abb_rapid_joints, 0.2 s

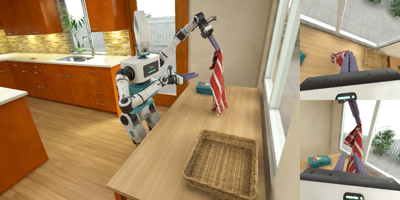R joints 62 44 -60 123 41 -23 34, 502 45 1137, 52 86 -1, 86 -52 0, 31. L joints 141 23 -109 62 -69 82 72, 612 171 1300, 59 -6 -80, 45 -80 39, 3. Torso joints 330. Base. Camera 1033 -1164 1558, -57 71 -42, 80 59 -8
T_ROB_R: MoveAbsJ [61.6,43.7,-60.4,123.2,41.3,-22.9,33.9], vmax, fine, tool0;
T_ROB_R: g_MoveTo 30.9;
T_ROB_L: MoveAbsJ [140.6,23.2,-109.4,62.2,-69.2,82.4,72.1], vmax, fine, tool0;
T_ROB_L: g_MoveTo 3.1;
Set_torso [329.7];
Set_base [0.0,0.0,0.0];

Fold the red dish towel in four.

T_ROB_R: MoveAbsJ [63.5,38.8,-61.6,119.7,41.5,-23.2,33.1], vmax, fine, tool0;
T_ROB_R: g_MoveTo 31.1;
T_ROB_L: g_MoveTo 6.0;
Set_base [0.2,0.0,0.0];
